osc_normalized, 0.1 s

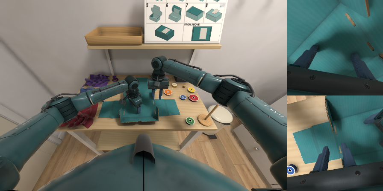R 509 -80 100, -19 -2 -98, -3 100 -1, 30. L 497 59 15, 1 -1 -100, 80 60 0, 83. Base. Head 0 46. Camera 108 0 528, 70 0 -72, 0 -100 0

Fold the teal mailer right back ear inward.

[0.116, 0.005, -0.007, 0.008, -0.115, -0.001, 0.46, 0.000, 0.000, 0.000, 0.000, 0.000, 0.000, -0.52, 0.000, 0.000, 0.000, 0.000, 0.000]
